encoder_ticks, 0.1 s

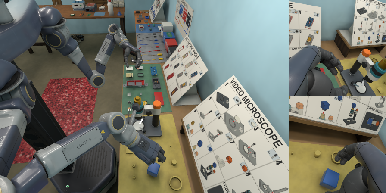R joints 66 89 -105 111 45 -62 92, 506 -286 133, 9 14 -99, 88 -48 1, 66, tips 15 6 125, 23 87 125, 6 88 126, -10 40 66, -22 39 59. L joints 2 29 33 111 56 -116 15, 441 157 252, -11 -81 -57, -99 13 -1, 30, tips 15 -24 124, 24 -69 125, 6 -69 125, -10 -40 66, -22 -39 60. Torso joints 587. Base. Camera 461 -567 739, 5 70 -71, 100 -6 1
2799,3061,854,3309,2557,1344,3092,66,15,6,125,23,87,125,6,88,126,-10,40,66,-22,39,59,2067,2378,2421,3315,2683,728,2223,30,15,-24,124,24,-69,125,6,-69,125,-10,-40,66,-22,-39,60,587,0,0,2048

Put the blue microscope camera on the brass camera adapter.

2781,3063,824,3250,2566,1363,3026,66,15,6,125,23,88,125,6,88,126,-10,40,66,-21,39,59,2067,2375,2422,3315,2683,729,2220,30,15,-24,124,23,-70,125,6,-69,125,-10,-41,66,-21,-39,60,588,0,0,2048
